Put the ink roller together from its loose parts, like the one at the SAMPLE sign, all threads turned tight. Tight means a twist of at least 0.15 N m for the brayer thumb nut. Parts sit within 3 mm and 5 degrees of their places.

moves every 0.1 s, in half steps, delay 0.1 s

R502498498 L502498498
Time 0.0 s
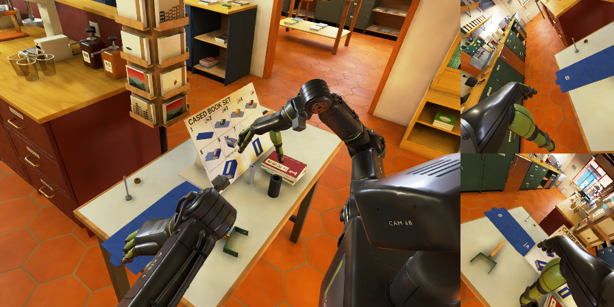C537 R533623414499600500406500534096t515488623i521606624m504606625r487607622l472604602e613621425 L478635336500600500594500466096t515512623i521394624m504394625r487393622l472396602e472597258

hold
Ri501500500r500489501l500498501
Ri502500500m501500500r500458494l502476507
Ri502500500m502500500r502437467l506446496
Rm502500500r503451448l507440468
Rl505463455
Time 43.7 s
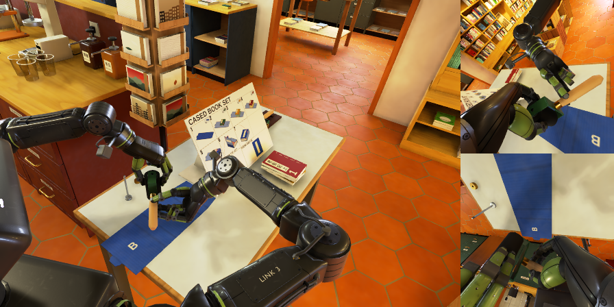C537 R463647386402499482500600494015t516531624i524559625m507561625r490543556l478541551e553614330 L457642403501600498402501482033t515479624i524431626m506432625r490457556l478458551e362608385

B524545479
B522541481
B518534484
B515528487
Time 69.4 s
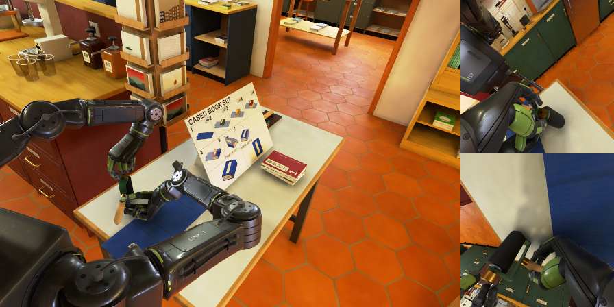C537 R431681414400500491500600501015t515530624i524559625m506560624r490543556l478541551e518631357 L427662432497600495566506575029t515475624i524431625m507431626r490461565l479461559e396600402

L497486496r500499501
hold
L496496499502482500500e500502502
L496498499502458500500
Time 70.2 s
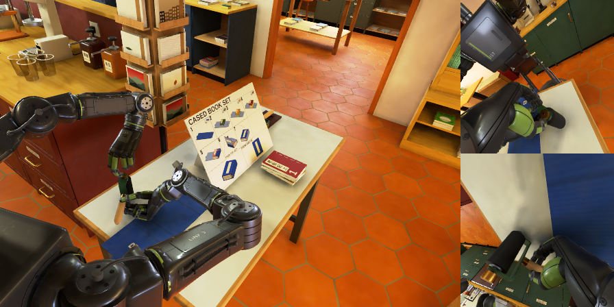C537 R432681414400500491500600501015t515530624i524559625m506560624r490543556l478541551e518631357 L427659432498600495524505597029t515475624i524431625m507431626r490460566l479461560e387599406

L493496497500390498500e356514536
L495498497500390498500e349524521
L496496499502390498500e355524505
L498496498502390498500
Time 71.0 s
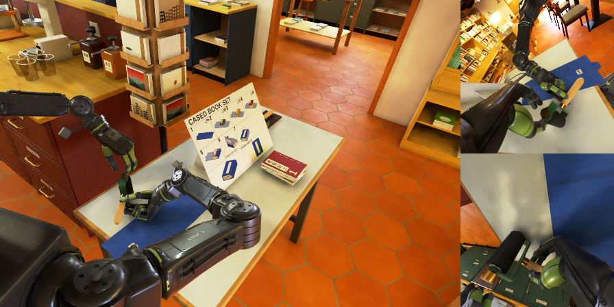C537 R431681414400501491501600501015t515530624i524559625m506560624r490543556l478541551e518630357 L426659432505600499402505520029t515475624i524431625m507431626r490460566l479461560e335596409

L503498495502428500500
L501498496500440498500e571376452
Rt502530487 L499496496500458498500e572406456
L496498501500470500500e546450472
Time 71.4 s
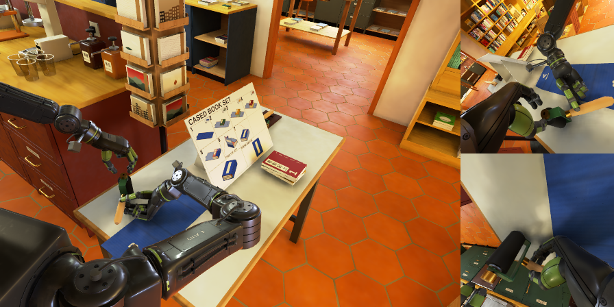C537 R431681414400501491501600501015t515530624i524559625m506560624r490543556l478541551e518630357 L426659431505600501406505467029t515475624i524431625m507431626r490460566l479461560e341573401

L498500498500474500500e522482488
L498498498500476500500e512492496
L500496498500476500500
L502498498500476500500
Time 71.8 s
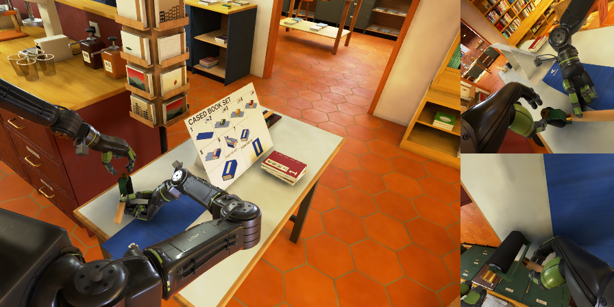C537 R431681414400501491501600501015t515530624i524559625m506560624r490543556l478541551e518631357 L426659431505600502414505449029t515475624i524431625m507431626r490460566l479461560e348565397

L502498498500474500500e486522514
L500498498500474498500
L500498498500464498500
L500498498500434500500e534504507
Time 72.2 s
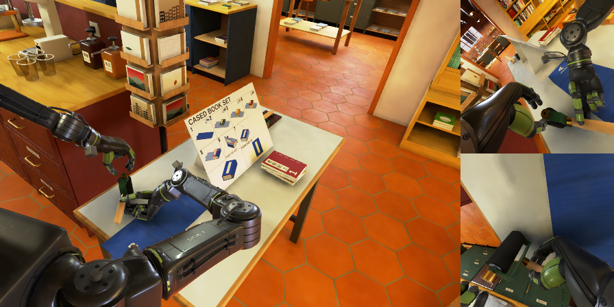C537 R431681414400501491500600501015t515530624i524559625m506560624r490543556l478541551e518631357 L426659431504600503425505434029t515475624i524431625m507431626r490460566l479461560e346568399

L504498497500406500500
L506498497502394500500e572526521
L504498497500390500500e575546526
L502500498500390500500e574566532
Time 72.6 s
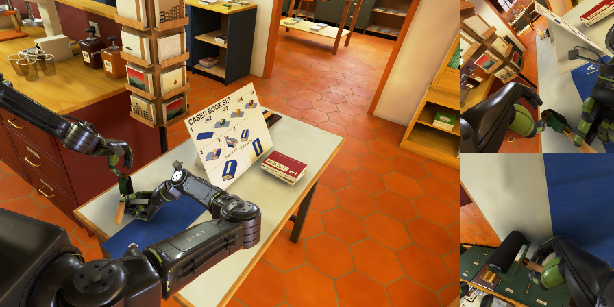C537 R431681414400501491501600501015t515530624i524559625m506560624r490543556l478541551e518630357 L426659431502600505468505406029t515475624i524431625m507431626r490460566l479461560e356571401

L501500496500390500500e574578532
L499500496498390500500
L500502498498390500500
L502502498498390500500
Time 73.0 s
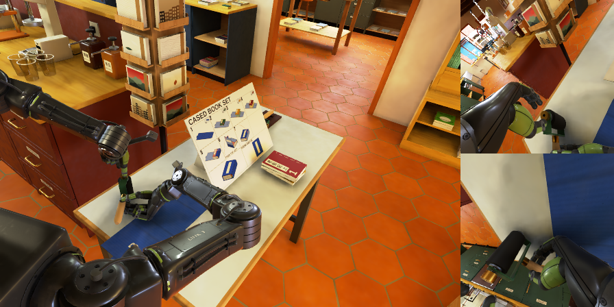C537 R431681414400500491500600501015t515530624i524559625m506560624r490543556l478541551e518630357 L427659432498600504556505417029t515475624i524431625m507431626r490460566l479461560e371584407

L500504498498398500500
L498504498500420500500e539562506
L498504498500444500500
L496502501500472500500
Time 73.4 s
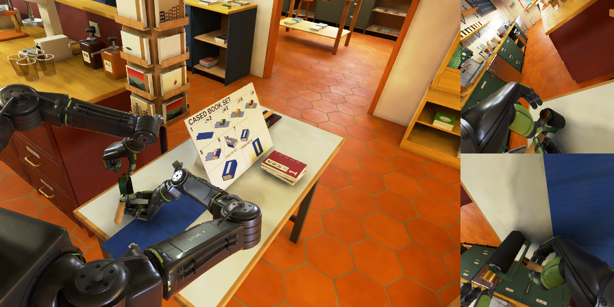C537 R431681414400500491500600501015t515530624i524559625m506560624r490543556l478541551e518631357 L427660431496600501597505476029t515475624i524431625m507431626r490460566l479461560e384595406

hold
L498498498
hold
Lt500492500i500509500m500509500
